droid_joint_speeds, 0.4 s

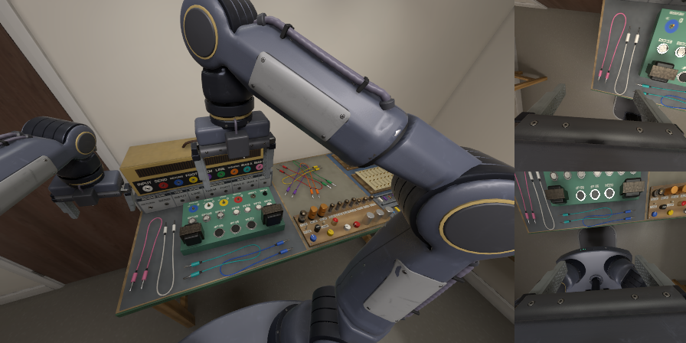R joints -51 13 -1 67 -14 115 46, 305 -56 493, 0 0 -100, 0 -100 0, 110. L joints 9 9 25 87 -37 89 20, 433 289 350, 9 22 -97, 8 -97 -22, 110. Torso joints 523. Base. Head -16 41. Camera 53 -23 726, 72 -21 -66, -28 -96 0

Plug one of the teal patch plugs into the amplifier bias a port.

[0.00, 0.00, 0.00, 0.01, 0.00, 0.00, 0.00, 0.00, 0.79, 0.23, 0.72, 0.45, -0.57, -0.72, 0.33, 0.00, 0.001, 0.000, 0.000, 0.000, 0.00, 0.00]
